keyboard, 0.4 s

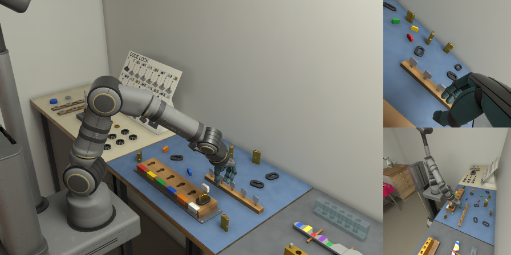R 104 734 1018, -13 99 0, 77 10 63, 25, tips 13 21 105, 18 58 105, 3 58 105. Base. Camera 823, 0 47 88, 100 -1 0

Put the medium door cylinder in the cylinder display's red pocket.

> a2 f14 s88 e8 l5 x1
